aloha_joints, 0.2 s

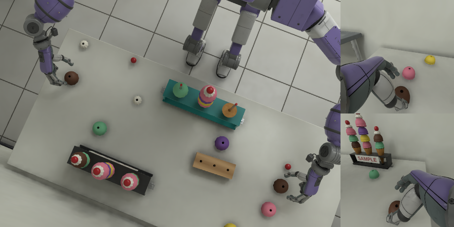R joints 79 69 -61 44 140 -62 -39, 518 -503 819, -2 58 -82, 100 3 0, 66, tips 15 6 124, 24 87 126, 6 87 126, -10 40 66. L joints 72 68 -52 68 96 -29 26, 607 466 813, 28 -50 -82, -87 -50 1, 65, tips 15 -7 125, 24 -87 125, 6 -88 125, -10 -40 66. Torso joints 374. Base. Camera 695 16 2256, -12 -5 -99, -37 93 0
[1.249, 1.183, -0.913, 1.187, 1.670, -0.501, 0.449, 0.68, 0.015, -0.007, 0.125, 0.024, -0.087, 0.125, 0.006, -0.088, 0.125, -0.010, -0.040, 0.066, 1.385, 1.198, -1.071, 0.761, 2.445, -1.080, -0.688, 0.69, 0.015, 0.006, 0.124, 0.024, 0.087, 0.126, 0.006, 0.087, 0.126, -0.010, 0.040, 0.066, 0.374, 0.000, 0.000, 0.000]

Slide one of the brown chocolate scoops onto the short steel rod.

[1.249, 1.182, -0.913, 1.185, 1.671, -0.502, 0.447, 0.68, 0.015, -0.007, 0.125, 0.024, -0.087, 0.125, 0.006, -0.088, 0.125, -0.010, -0.040, 0.066, 1.395, 1.172, -1.063, 0.689, 2.435, -1.092, -0.702, 0.69, 0.015, 0.006, 0.124, 0.024, 0.087, 0.126, 0.006, 0.088, 0.126, -0.010, 0.041, 0.066, 0.374, 0.000, 0.000, 0.000]
